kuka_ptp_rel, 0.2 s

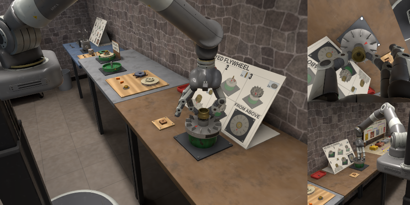R joints 52 58 37 84 -57 60 -159, 616 -295 149, 0 0 -100, -77 63 0, 35, tips 0 -30 175, 30 95 176, 0 28 177, -30 95 176. Torso joints 901. Base. Camera 135 -928 606, 35 81 -47, 90 -43 -6

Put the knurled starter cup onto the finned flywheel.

PTP_REL {A1 -0.04, A2 0.14, A3 -0.08, A4 0.05, A5 -0.04, A6 -0.22, A7 0.15}
GRIP(20.3)
